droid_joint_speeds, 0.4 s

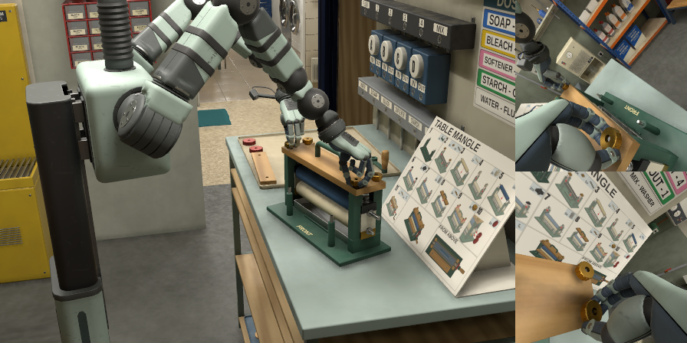R joints 143 -6 12 113 32 -5 44, 521 -218 1059, 0 -1 -100, 75 -66 0, 16, tips 11 25 104, 19 55 106, 5 51 104, -8 37 47. L joints 131 17 18 97 -18 -38 -84, 489 82 1058, 3 -4 -100, 8 100 -4, 15, tips 12 -25 104, 19 -56 105, 4 -50 104, -9 -36 47. Torso joints 816. Base. Camera -105 -1349 1605, 30 88 -38, 94 -34 -3

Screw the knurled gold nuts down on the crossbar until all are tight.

[-0.01, -0.02, 0.01, -0.03, 0.04, -0.05, 0.06, 1.00, 0.003, 0.002, -0.002, 0.002, 0.008, 0.005, 0.001, 0.006, 0.003, 0.000, 0.000, 0.000, -0.01, -0.01, 0.00, -0.03, -0.01, -0.04, -0.02, 1.00, 0.000, 0.000, 0.000, 0.000, 0.000, 0.000, 0.000, 0.000, 0.000, 0.000, 0.000, 0.000, 0.000, 0.000, 0.000, 0.000]
